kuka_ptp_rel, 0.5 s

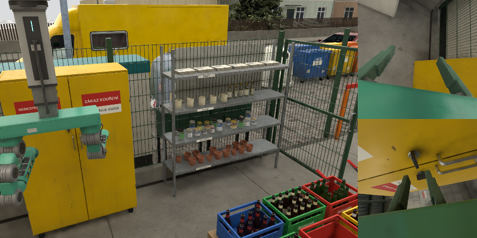R joints 15 21 26 45 105 -63 21, 750 -231 1190, 78 63 0, -1 1 -100, 36. L joints -17 -55 40 128 95 120 -126, 300 317 1124, 36 61 -71, 93 -13 36, 104. Torso joints 461. Base. Camera -1819 -99 2238, 86 -37 -36, -39 -92 0

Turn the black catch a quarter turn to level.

R: PTP_REL {A1 4.81, A2 -15.46, A3 6.62, A4 13.27, A5 -0.23, A6 -6.10, A7 6.92}
L: PTP_REL {A1 0.05, A2 0.09, A3 0.03, A4 -0.08, A5 0.02, A6 -0.02, A7 -0.04}
